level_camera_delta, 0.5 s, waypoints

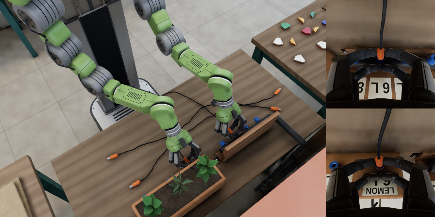R 53 951 318, 38 76 -54, 82 0 58, 12, tips 17 -17 130, 18 12 130, -18 7 128, -18 -7 128. L 232 953 442, 27 87 -41, 84 0 55, 11, tips 19 13 130, 18 -14 130, -18 -7 131, -18 7 130. Base. Camera 1703, -5 86 51, 100 5 0

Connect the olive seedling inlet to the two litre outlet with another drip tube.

R479482514501510501528t501488501i500515500m500518502r500482502 L499480522501490501529t499514500i500487500m500481500r500519500 B500500500
